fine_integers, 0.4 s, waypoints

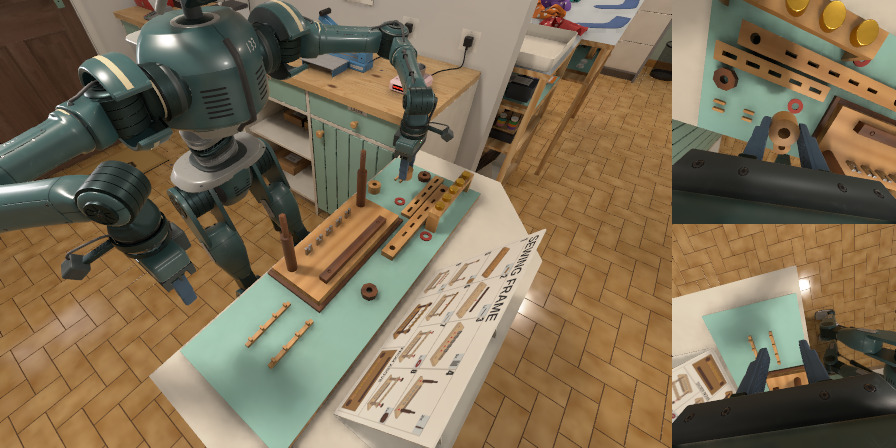R 372 -370 242, 0 0 -100, -100 1 0, 42. L 443 267 118, 0 0 -100, 14 -99 0, 36. Base. Camera 762 -433 712, -43 52 -74, 78 62 -2
37236,-36987,24204,22139,-22287,-6,4170,44349,26713,11752,31303,2203,-39,3629,0,0,0

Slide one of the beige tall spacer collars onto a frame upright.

37237,-36984,24206,22143,-22288,-6,4170,42140,16906,24337,31354,-2096,-53,113,-26,-15,-4
